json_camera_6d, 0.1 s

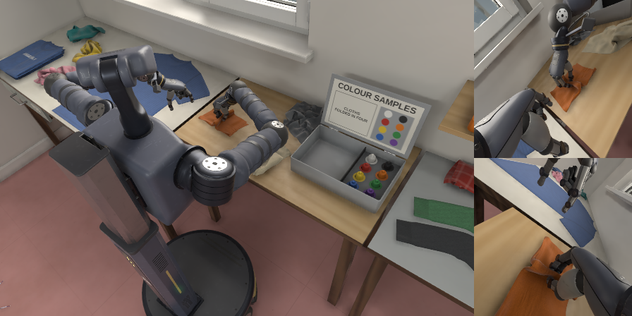R -62 -177 1496, 10 67 74, -73 -46 51, 1, tips 16 43 121, 23 59 124, 6 58 124, -10 43 56, -22 42 51. L -239 -234 1440, 12 66 74, -90 39 -21, 54, tips 15 0 124, 15 -94 126, 6 -43 74, -10 -40 66, -21 -39 59. Base. Camera 1006, -11 -66 -75
{"right": {"position": [-0.062, -0.177, 1.496], "rotation": [-0.679, 0.587, -0.442, -0.728, -0.459, 0.509], "gripper": 0.001, "thumb": [0.016, 0.043, 0.121], "index": [0.023, 0.059, 0.124], "middle": [0.006, 0.058, 0.124], "ring": [-0.010, 0.043, 0.056], "little": [-0.022, 0.042, 0.051]}, "left": {"position": [-0.239, -0.234, 1.440], "rotation": [0.425, 0.641, -0.639, -0.897, 0.390, -0.207], "gripper": 0.054, "thumb": [0.015, 0.000, 0.124], "index": [0.015, -0.094, 0.126], "middle": [0.006, -0.043, 0.074], "ring": [-0.010, -0.040, 0.066], "little": [-0.021, -0.039, 0.059]}, "base": [0.000, 0.000, 0.000]}

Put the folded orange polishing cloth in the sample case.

{"right": {"position": [-0.063, -0.179, 1.495], "rotation": [-0.679, 0.587, -0.442, -0.728, -0.459, 0.509], "gripper": 0.000, "thumb": [0.017, 0.055, 0.116], "index": [0.022, 0.052, 0.122], "middle": [0.006, 0.051, 0.121], "ring": [-0.010, 0.043, 0.057], "little": [-0.022, 0.042, 0.051]}, "left": {"position": [-0.239, -0.234, 1.440], "rotation": [0.425, 0.640, -0.640, -0.897, 0.389, -0.207], "gripper": 0.054, "thumb": [0.015, 0.000, 0.124], "index": [0.015, -0.093, 0.126], "middle": [0.006, -0.044, 0.073], "ring": [-0.010, -0.040, 0.065], "little": [-0.021, -0.039, 0.059]}, "base": [0.000, 0.000, 0.000]}
